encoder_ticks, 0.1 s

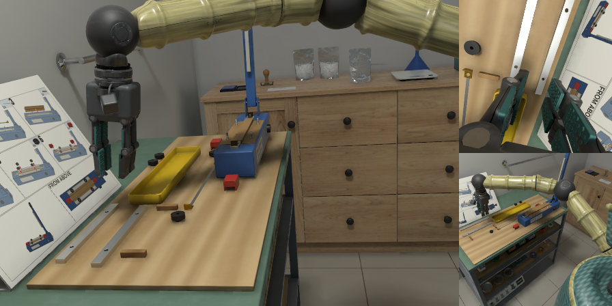R joints 112 -2 71 59 113 79 -48, 883 222 113, 15 4 -99, 96 25 16, 32. Torso joints 423. Base. Camera 331 888 353, 42 -87 -28, -91 -41 -10
3328,2024,2857,2717,3337,2951,1503,32,423,0,0,2048

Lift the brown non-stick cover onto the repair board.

3353,2097,2849,2801,3353,2959,1504,32,424,0,0,2048
